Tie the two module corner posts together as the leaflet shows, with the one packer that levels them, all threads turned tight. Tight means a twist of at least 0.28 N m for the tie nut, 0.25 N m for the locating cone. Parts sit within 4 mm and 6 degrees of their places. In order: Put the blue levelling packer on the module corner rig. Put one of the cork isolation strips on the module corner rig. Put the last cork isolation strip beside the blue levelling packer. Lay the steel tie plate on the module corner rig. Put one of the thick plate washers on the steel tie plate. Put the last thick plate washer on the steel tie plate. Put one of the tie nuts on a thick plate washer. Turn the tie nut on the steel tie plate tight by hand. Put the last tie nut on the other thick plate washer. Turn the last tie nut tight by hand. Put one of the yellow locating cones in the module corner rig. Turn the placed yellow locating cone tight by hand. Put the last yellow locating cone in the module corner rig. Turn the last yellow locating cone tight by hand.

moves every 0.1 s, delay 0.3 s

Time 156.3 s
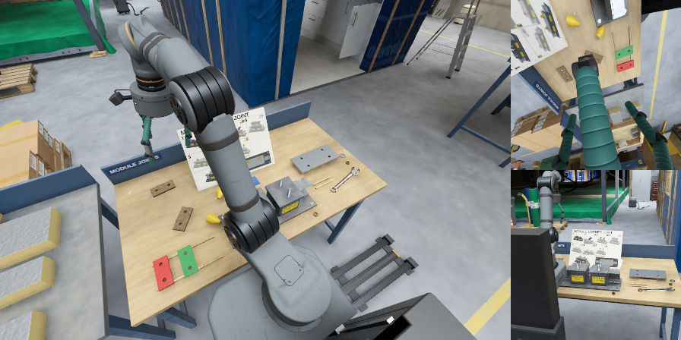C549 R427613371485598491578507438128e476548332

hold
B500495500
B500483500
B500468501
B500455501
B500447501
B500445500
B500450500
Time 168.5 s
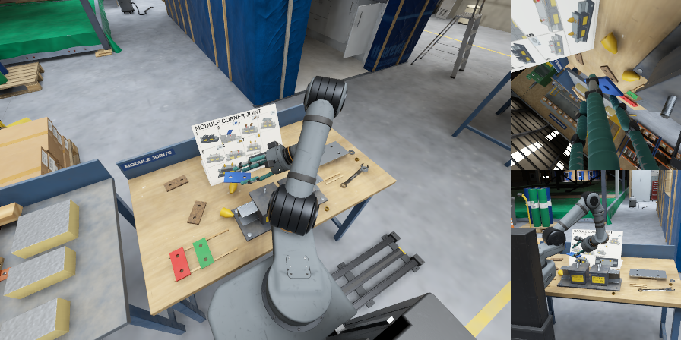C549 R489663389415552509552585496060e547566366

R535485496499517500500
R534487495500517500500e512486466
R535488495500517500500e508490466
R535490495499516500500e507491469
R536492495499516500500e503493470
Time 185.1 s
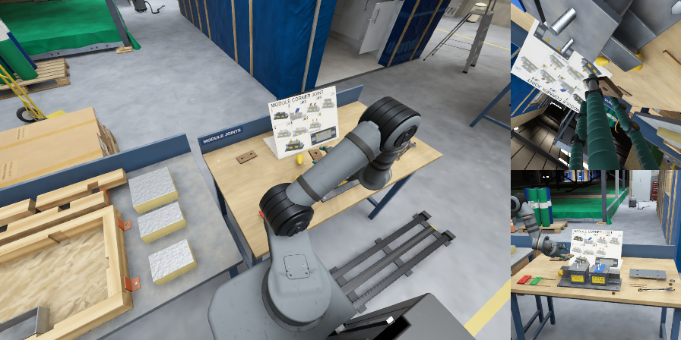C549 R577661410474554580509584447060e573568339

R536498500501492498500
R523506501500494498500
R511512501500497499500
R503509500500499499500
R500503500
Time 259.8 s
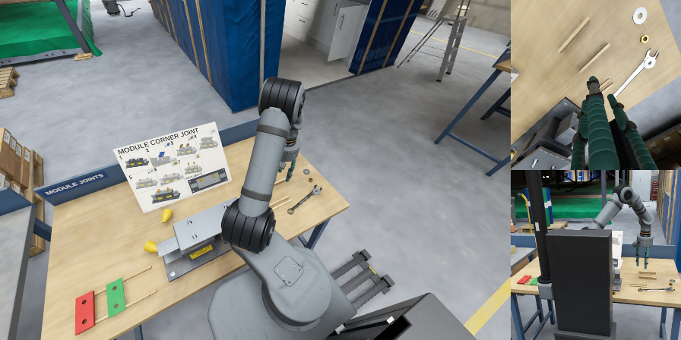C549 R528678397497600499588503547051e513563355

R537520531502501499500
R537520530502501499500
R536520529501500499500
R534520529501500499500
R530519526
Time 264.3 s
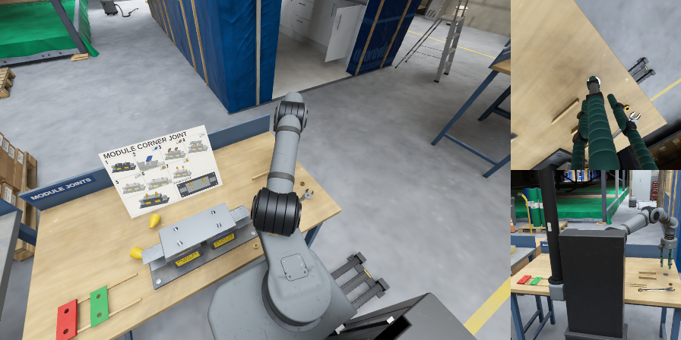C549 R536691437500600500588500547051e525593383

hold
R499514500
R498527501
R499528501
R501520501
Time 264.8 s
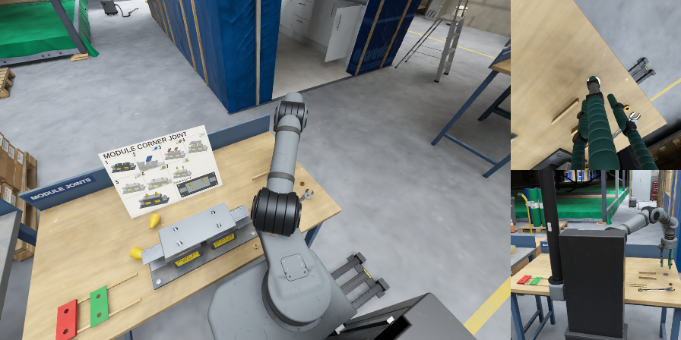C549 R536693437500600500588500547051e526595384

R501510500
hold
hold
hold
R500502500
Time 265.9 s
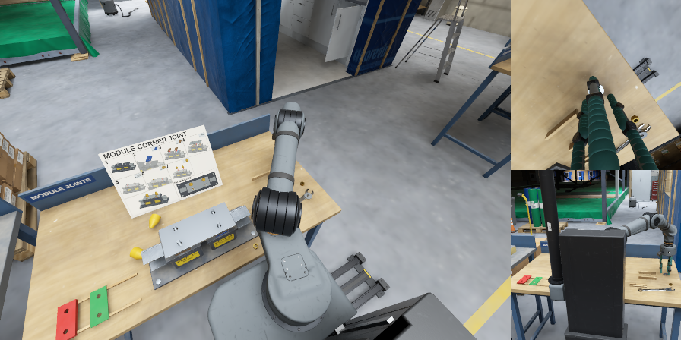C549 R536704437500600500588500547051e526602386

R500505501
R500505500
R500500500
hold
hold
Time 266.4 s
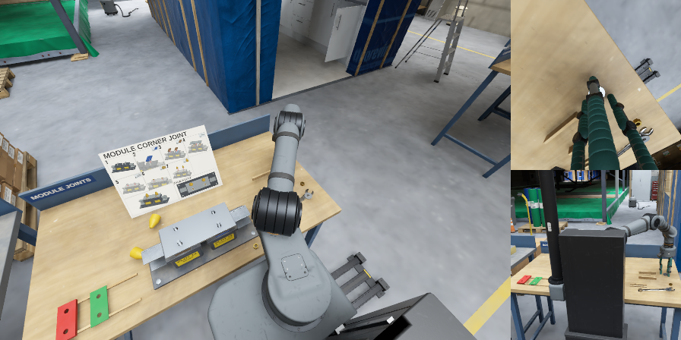C549 R536706437500600500588500547051e526604386

hold
hold
hold
R500500500500500500475
hold
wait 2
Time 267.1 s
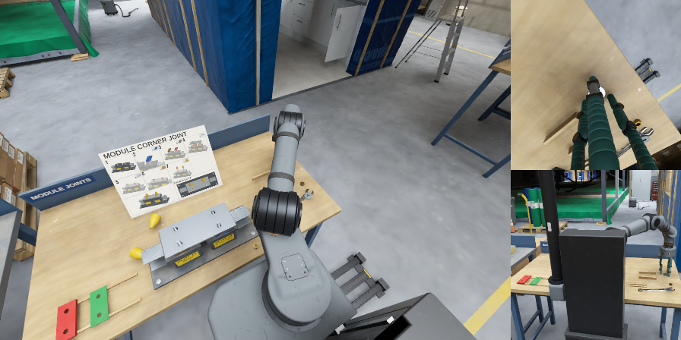C549 R536706437500600500588500547051e526604386

hold
hold
hold
hold
hold
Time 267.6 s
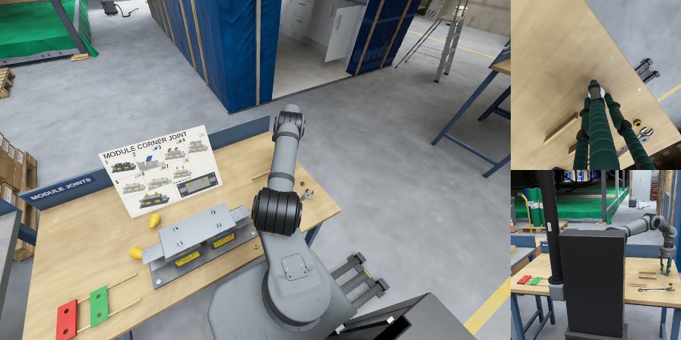C549 R536706437500600500588500547035e526604386

hold
hold
hold
R497485497
R493471492
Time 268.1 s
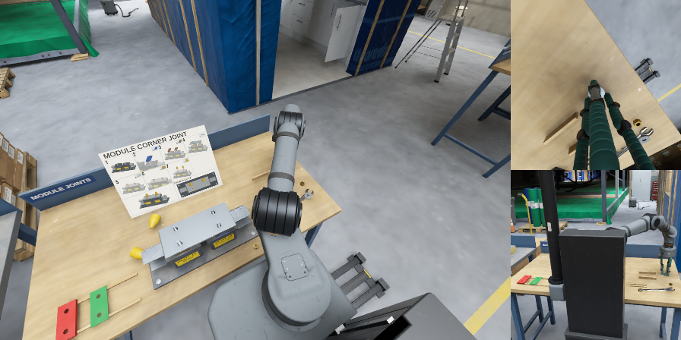C549 R536706437500600500588500547034e526604386

R484465481500499500500
R476468471499498500500
R471471465
R469475463498498500500
R469478462
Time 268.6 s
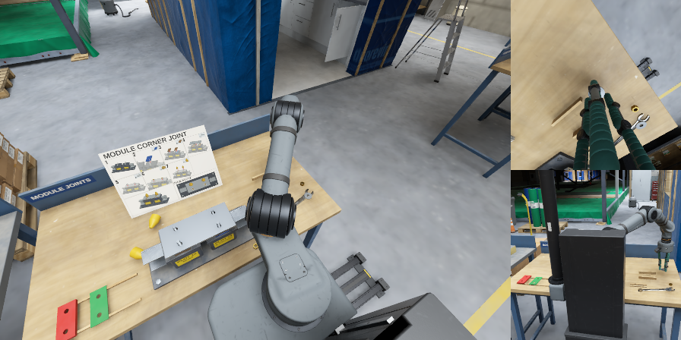C549 R531694432499600502588500548034e523592382

R469480462498498500500
R467481461
R467482460498498500500
R467483461
R467484461499498500500
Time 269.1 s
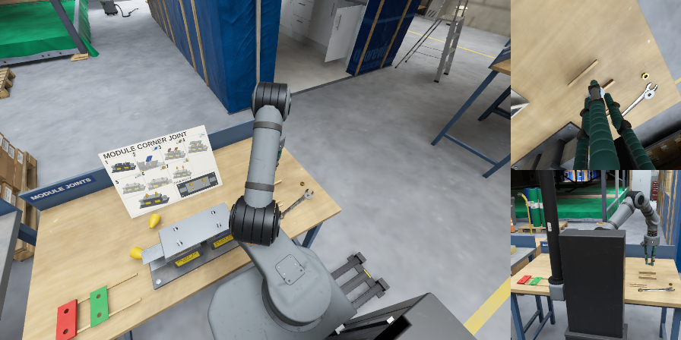C549 R514681412499600501586500550034e509571367

R467486460
R466486460498499500500
R466486460498498500500
R467487460499498500500e477487463
R467488460499498500500
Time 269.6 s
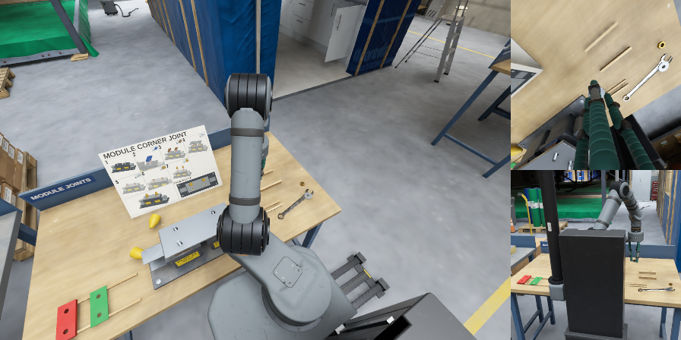C549 R496672391499600501585500553034e496557350

R466488460
R466489461499498500500
R467490460
R467490460499498500500
R466490460
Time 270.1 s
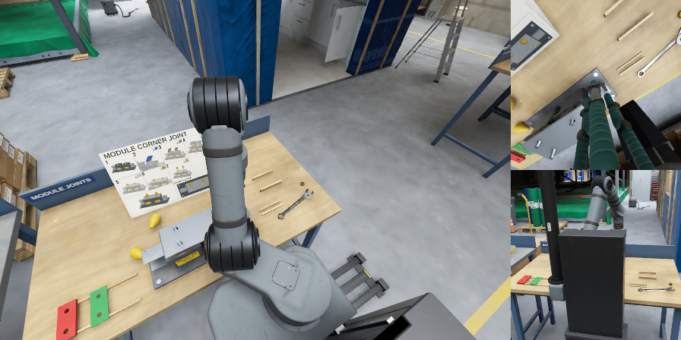C549 R478665370500600501583500555034e484549329

R466492460499499500500
R467493460499498500500
R467493461499498501500
R466494460499498501500
R466496460
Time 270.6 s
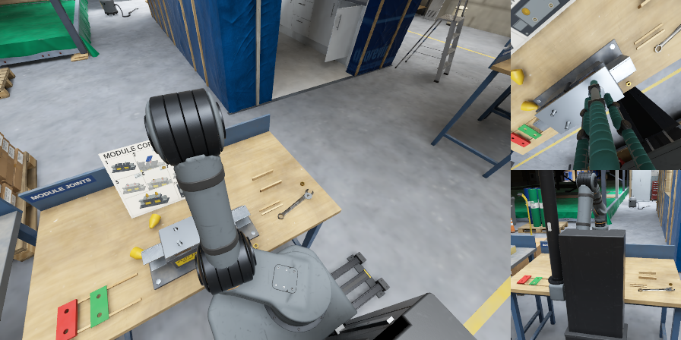C549 R459660348500600501582499558034e475545309

R467498462499498500500
R471501467
R477505473499499501500
R485510483
R493512491
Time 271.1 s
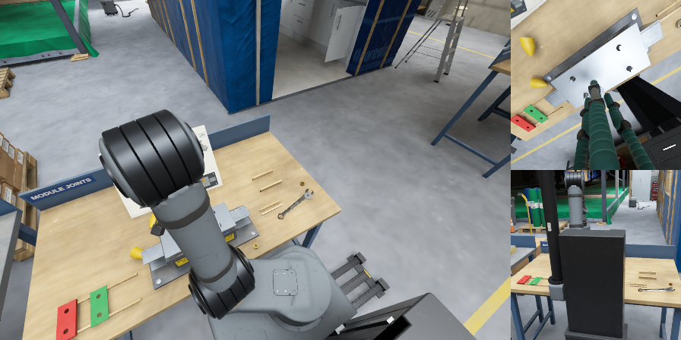C549 R441658326501600500580499561034e470544294

R498508497
hold
R500500500
hold
hold
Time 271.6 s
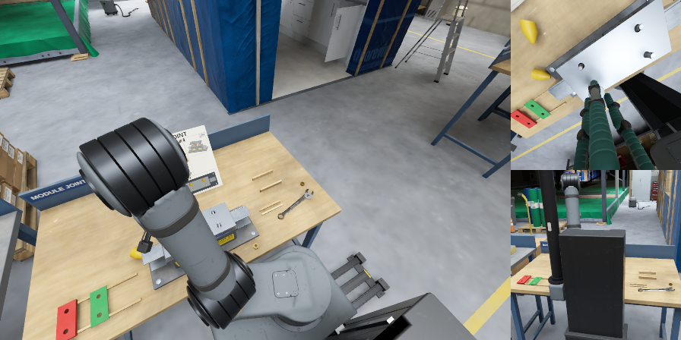C549 R435662319500600499579500561034e465545291

R500501501
R500503501501499499500
R500504500
R500505499
R500505500
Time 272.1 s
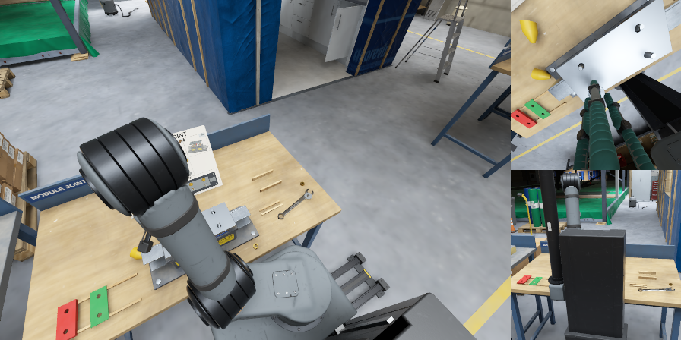C549 R435663320500600500579500561034e464545292

R500505500
R500505500
R500506500
R500506500
R501505500
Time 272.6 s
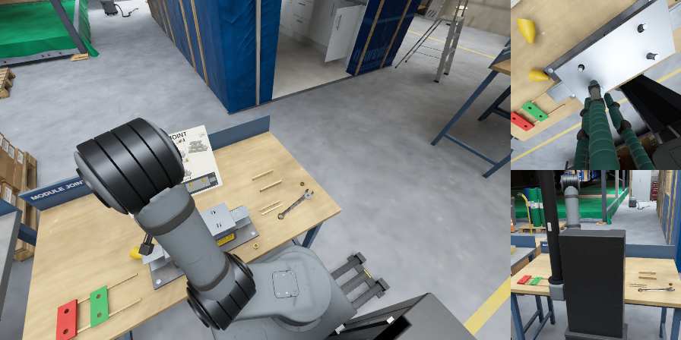C549 R435665320501600500579499562034e463546293

R500505500
R500505500
R500505500
R500505500
R500505500
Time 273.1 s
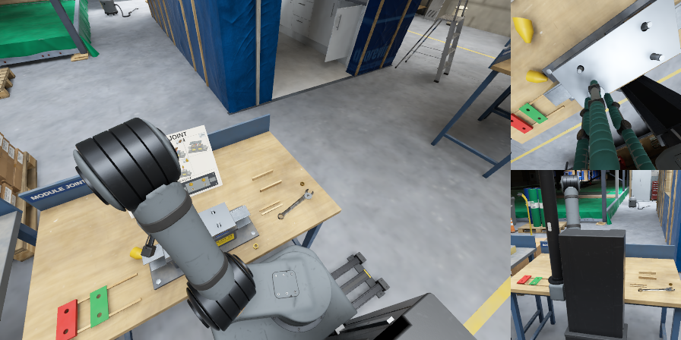C549 R435669320501600500579499562034e461547294

R500505500
R500505500
R500504500
R500500500
hold
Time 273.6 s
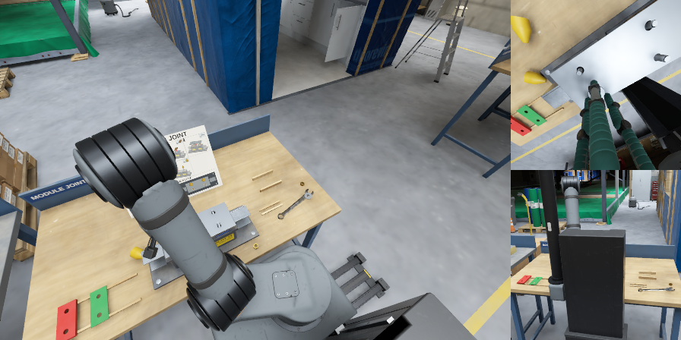C549 R435671320501600500579499562034e459548296

hold
hold
hold
hold
R500500500500500500512
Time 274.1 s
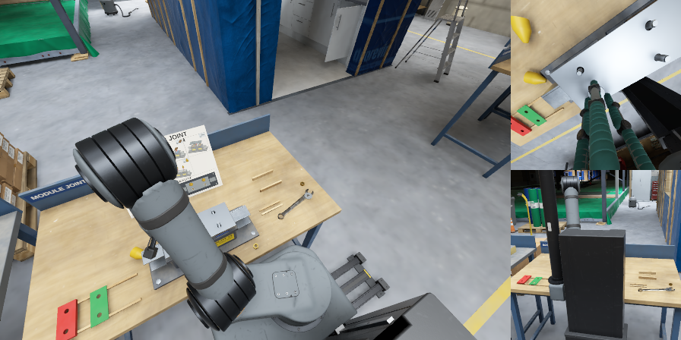C549 R435671320501600500579499562034e459548296

hold
hold
hold
hold
hold
hold
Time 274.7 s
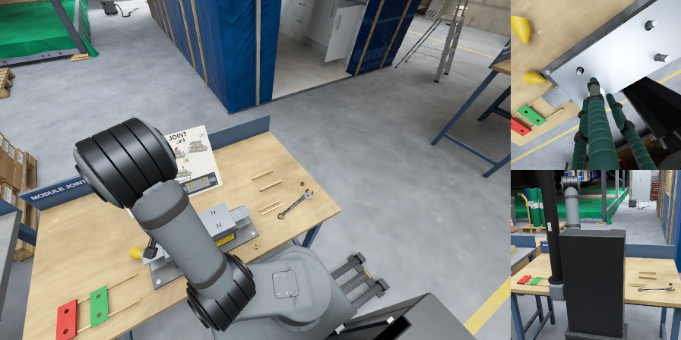C549 R435671320501600500579499562046e459548296

hold
R503485502500502500504
R507470504500503500500
R520466511500504500500
R534471518500504500500
R543482524499505500500
R547492526499505499500
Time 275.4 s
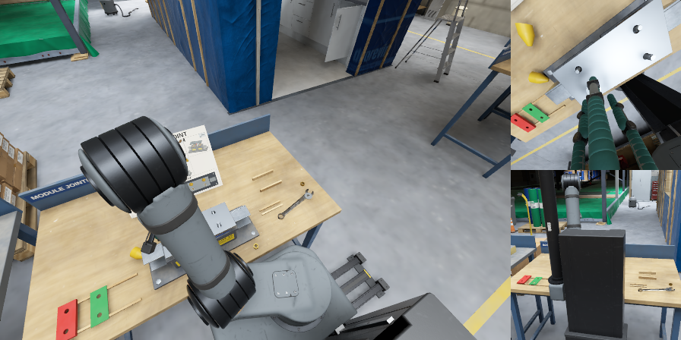C549 R439661322500600501581499559050e468544292

R548499526500505498500e512499508
R548503526500506499500e507501510
R548505526500506499500e506503516
R548508526500505498500
R548510527501505498500
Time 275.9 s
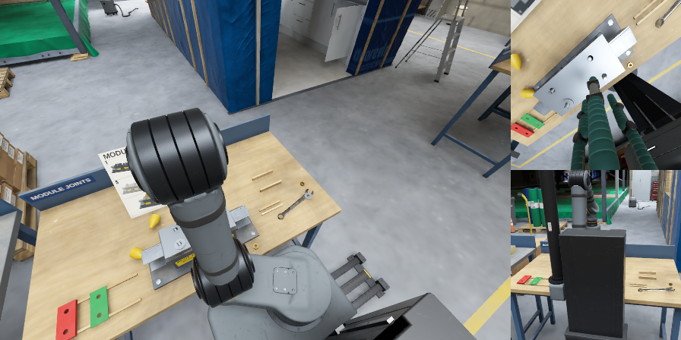C549 R461656334499600500586501552050e477542292

R548511527501505498500
R547512525500505499500
R547513525500505499500e519509533
R547514526500505499500
R546515525501505499500
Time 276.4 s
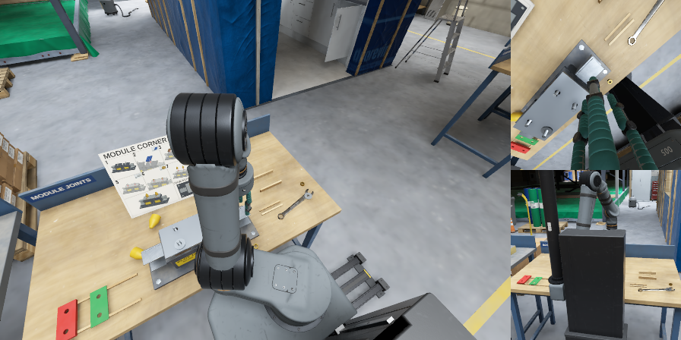C549 R487661348500600500590500543050e484544306

R546516526501505499500
R546517526501506499500
R546518525501506499500
R545518525501505499500
R544519525501505499500
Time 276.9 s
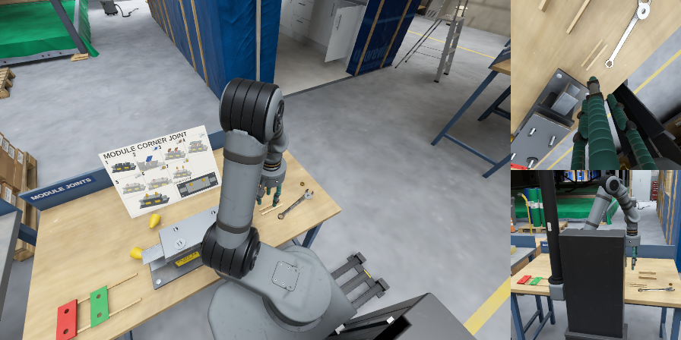C549 R515671363499600499595501533050e501551329

R544520525501505499500
R544521525501505499500
R543522524501505499500
R542524523501505500500
R540525523501505500500
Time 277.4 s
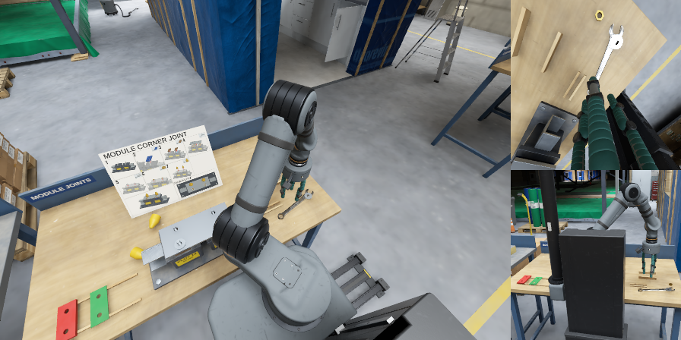C549 R537681375500600499597500524050e516559343

R534524520501504499500
R526523516501503499500
R516520510502503499500
R508517505
R502510502
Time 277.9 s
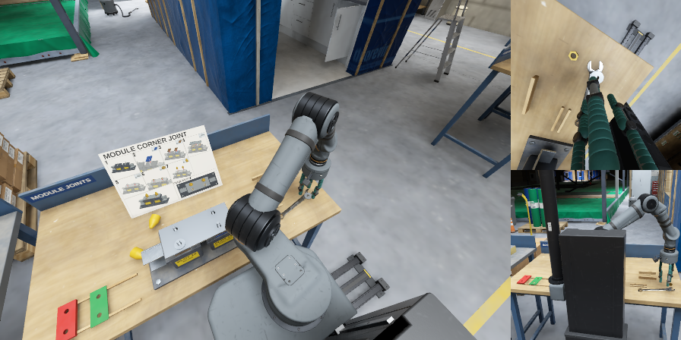C549 R559696387499600499599501515050e537576358

hold
R499500500500500500500
hold
hold
R500500500500501500500
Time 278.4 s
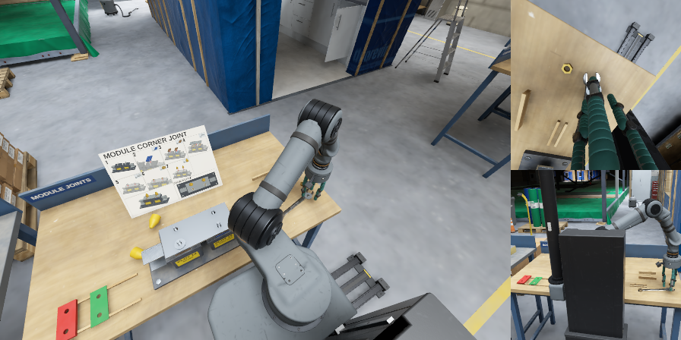C549 R562700388500600500599500513050e539579359

R499501501500505500500
R499502501500510500500
R498502501500512500500
R498502501500512500500
R499503501500513500500
R499504501501513500500
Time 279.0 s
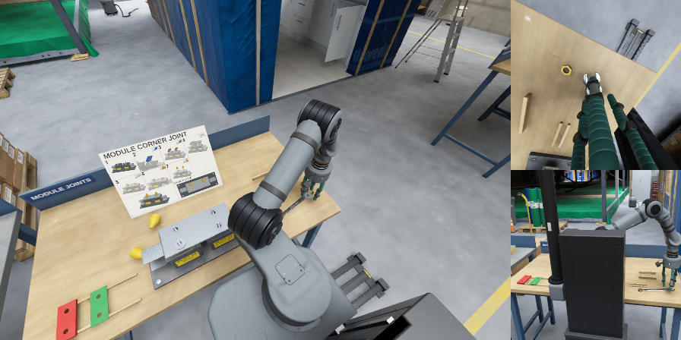C549 R561701388500600500600500506050e539580360

R499505500501508500500
R499505500500503500500
R500505500
R501504500
R501502500
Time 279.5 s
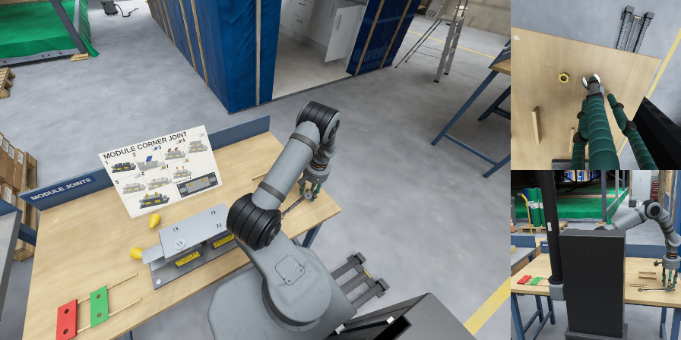C549 R560703389500600500599500484050e538582360

hold
hold
R500500500500500500476
hold
hold
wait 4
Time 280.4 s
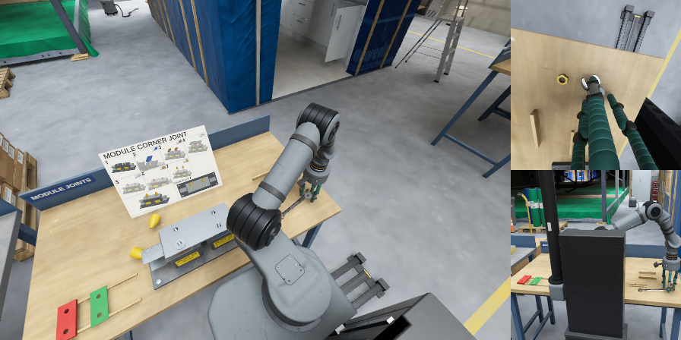C549 R561704389500600500599500484050e539583361

hold
hold
hold
hold
hold
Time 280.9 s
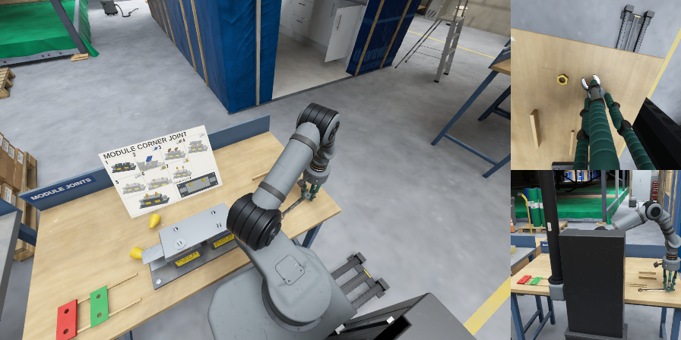C549 R561704389500600500599500484034e539583360

R500500500500500500490
hold
hold
hold
hold
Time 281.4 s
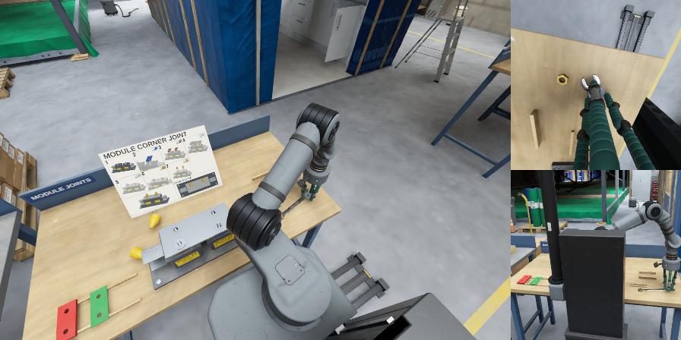C549 R561704389500600500599500484033e539583361

hold
R493488496500499500500
R484477491500497500500
R473472485500495500500
R465474480499495500500
R460476478499494500500
R459477477498494501500
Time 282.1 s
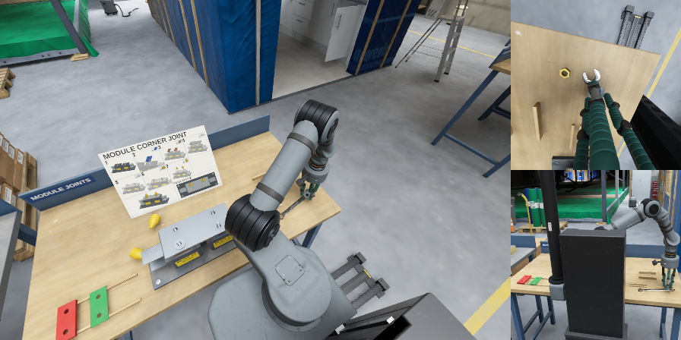C549 R556698386500600501599500487033e532575356

R458477476498494501500
R459478476499494501500
R458479476499494500500
R458480476499494500500
R458480476498494501500
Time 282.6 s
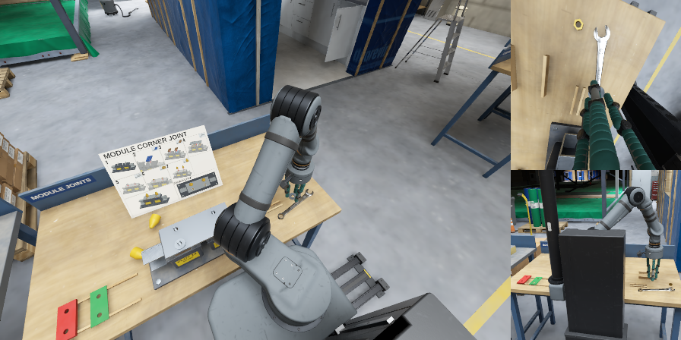C549 R534684374500600501600500498033e515560343

R458480476498494501500e468486468
R457481476499494500500e468488466
R457481475499494500500
R457482476499494500500
R458483477499494501500
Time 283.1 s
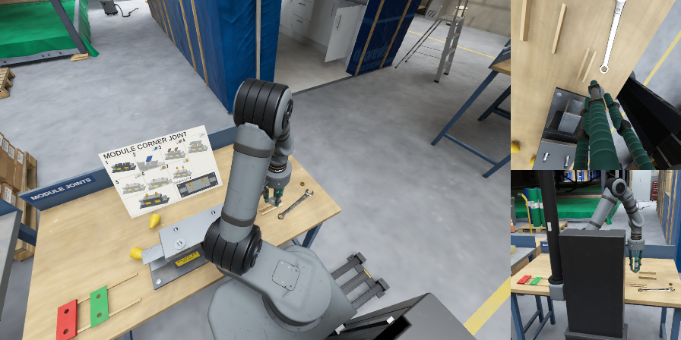C549 R513674362500600500600500508033e500552329

R457484476499494501500
R456485475499494501500
R457486475499494501500
R458489476499495501500
R462494479500495501500
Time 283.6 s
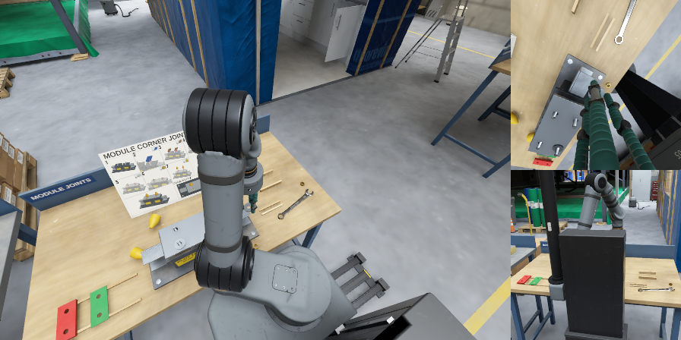C549 R490664349501600500598499520033e485545310

R469499483500495500500
R480507489
R490512496499498501500
R497509499
hold
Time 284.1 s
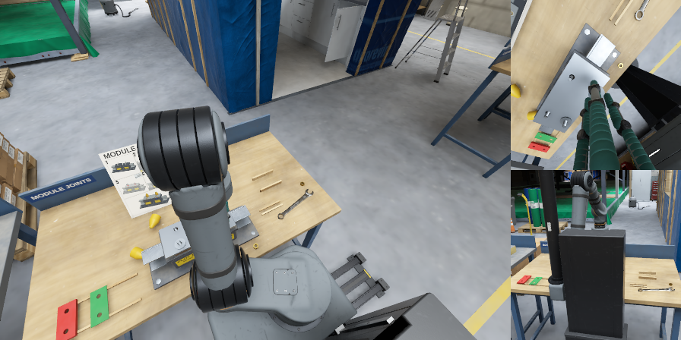C549 R469659337502600500596499529033e478543297

hold
hold
hold
hold
R500500501
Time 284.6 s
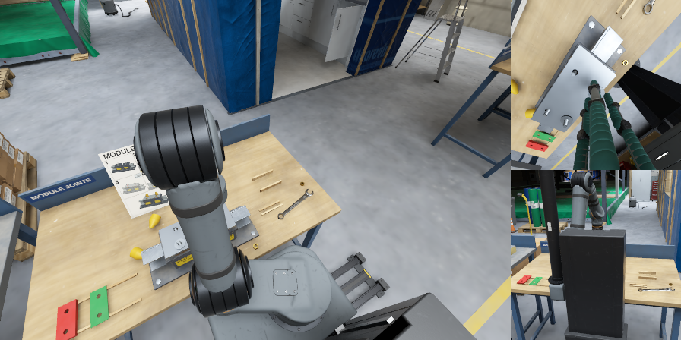C549 R466662336501600499595500531033e476544299

hold
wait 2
R500501500
R500503499
R499505499
R500505500
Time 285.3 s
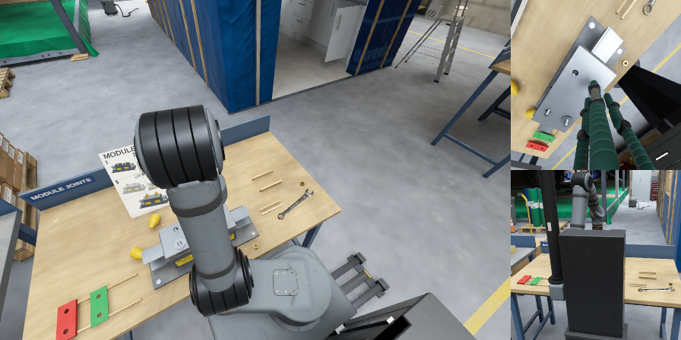C549 R466663336501600499595500531033e476544299

R500505500
R500505500
R500505500
R500505500
R500506500e498505502
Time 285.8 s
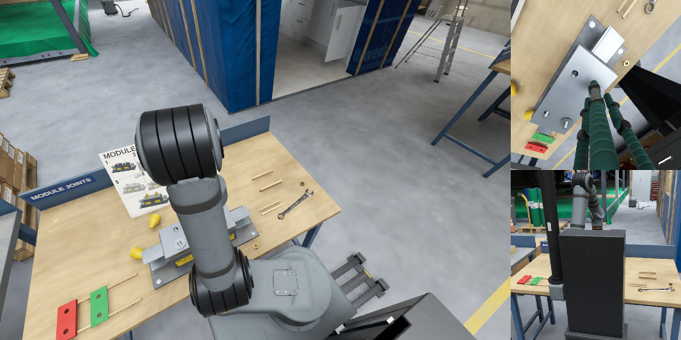C549 R466665336501600499595500531033e476545301

R500506500e498506501
R500505500
R500504500
R500505500
R500506500
